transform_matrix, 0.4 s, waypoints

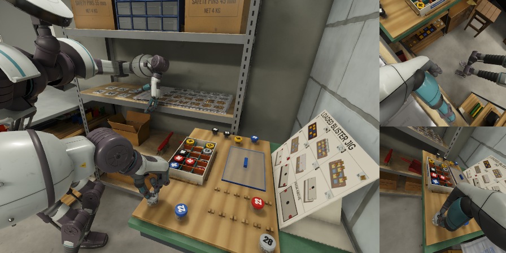R 551 -297 904, -2 3 -100, 77 64 0, 4, tips 21 39 153, 24 73 155, 9 53 89. L 383 348 984, -73 14 -67, -51 53 67, 119, tips 21 14 152, 30 -130 154, 6 -130 154. Base. Camera 645 -735 1352, 3 90 -44, 100 -2 4
right matrix: -0.636 0.771 -0.022 0.551 0.770 0.637 0.032 -0.297 0.039 0.003 -0.999 0.904; gripper: 0.004; thumb: 0.021 0.039 0.153; index: 0.024 0.073 0.155; middle: 0.009 0.053 0.089
left matrix: -0.450 -0.511 -0.732 0.383 -0.835 0.533 0.141 0.348 0.318 0.674 -0.666 0.984; gripper: 0.119; thumb: 0.021 0.014 0.152; index: 0.030 -0.130 0.154; middle: 0.006 -0.130 0.154
base: 0.000 0.000 0.000

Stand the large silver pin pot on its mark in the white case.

right matrix: -0.635 0.772 -0.027 0.551 0.771 0.636 0.028 -0.297 0.039 -0.004 -0.999 0.911; gripper: 0.000; thumb: 0.022 0.049 0.150; index: 0.025 0.063 0.152; middle: 0.009 0.053 0.083
left matrix: -0.451 -0.516 -0.728 0.382 -0.835 0.532 0.140 0.348 0.315 0.671 -0.671 0.984
